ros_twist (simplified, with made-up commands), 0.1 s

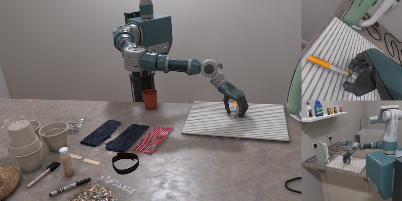R 688 37 939, 0 0 -100, 81 59 0, 34, tips 15 23 125, 21 71 125, 4 72 126, -12 72 122, -28 74 109. Camera 1572 -815 1558, -81 42 -41, 49 86 -10

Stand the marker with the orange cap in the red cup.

twist: {linear: {x: 0.000, y: 0.000, z: 0.000}, angular: {x: 0.00, y: 0.00, z: 0.00}}
gripper: {position: 0.031}
thumb: {thumb_x: -0.001, thumb_y: 0.026, thumb_z: 0.000}
index: {index_x: 0.000, index_y: -0.027, index_z: 0.000}
middle: {middle_x: 0.000, middle_y: -0.017, middle_z: 0.000}
ring: {ring_x: 0.000, ring_y: -0.029, ring_z: 0.000}
little: {little_x: -0.002, little_y: -0.029, little_z: -0.004}
